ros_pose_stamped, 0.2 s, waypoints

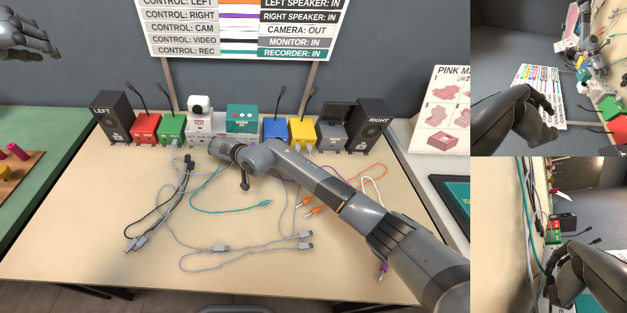R 641 50 29, 74 2 -67, 18 96 23, 0, tips 16 39 107, 24 51 109, 6 44 66, -13 41 58. L 570 393 401, 74 -5 -67, -17 95 -26, 11, tips 16 -27 124, 25 -65 125, 6 -43 75, -13 -40 67. Base. Head 0 50. Camera 126 0 601, 64 0 -77, 0 -100 0
right_pose: {position: {x: 0.6412, y: 0.0495, z: 0.0286}, orientation: {x: 0.130, y: 0.904, z: 0.069, w: 0.401}}
right_gripper: {position: 0.0000}
right_thumb: {thumb_x: 0.0159, thumb_y: 0.0388, thumb_z: 0.1069}
right_index: {index_x: 0.0243, index_y: 0.0513, index_z: 0.1090}
right_middle: {middle_x: 0.0056, middle_y: 0.0441, middle_z: 0.0657}
right_ring: {ring_x: -0.0133, ring_y: 0.0408, ring_z: 0.0584}
left_pose: {position: {x: 0.5702, y: 0.3934, z: 0.4014}, orientation: {x: -0.134, y: 0.905, z: -0.088, w: 0.394}}
left_gripper: {position: 0.0105}
left_thumb: {thumb_x: 0.0163, thumb_y: -0.0272, thumb_z: 0.1235}
left_index: {index_x: 0.0252, index_y: -0.0651, index_z: 0.1247}
left_middle: {middle_x: 0.0056, middle_y: -0.0434, middle_z: 0.0749}
left_ring: {ring_x: -0.0131, ring_y: -0.0402, ring_z: 0.0667}
base: {forward: 0.0000, left: 0.0000, turn_left: 0.000}
head: {pan: -0.001, tilt: 0.874}

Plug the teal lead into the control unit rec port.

right_pose: {position: {x: 0.6504, y: 0.0495, z: 0.0294}, orientation: {x: 0.130, y: 0.904, z: 0.069, w: 0.402}}
right_thumb: {thumb_x: 0.0210, thumb_y: 0.0577, thumb_z: 0.0959}
right_index: {index_x: 0.0225, index_y: 0.0333, index_z: 0.0945}
right_middle: {middle_x: 0.0056, middle_y: 0.0440, middle_z: 0.0646}
right_ring: {ring_x: -0.0132, ring_y: 0.0412, ring_z: 0.0576}
left_pose: {position: {x: 0.5712, y: 0.3936, z: 0.4007}, orientation: {x: -0.134, y: 0.905, z: -0.088, w: 0.394}}
left_gripper: {position: 0.0107}
left_thumb: {thumb_x: 0.0159, thumb_y: -0.0272, thumb_z: 0.1231}
left_index: {index_x: 0.0250, index_y: -0.0653, index_z: 0.1248}
left_middle: {middle_x: 0.0056, middle_y: -0.0435, middle_z: 0.0750}
left_ring: {ring_x: -0.0133, ring_y: -0.0401, ring_z: 0.0661}
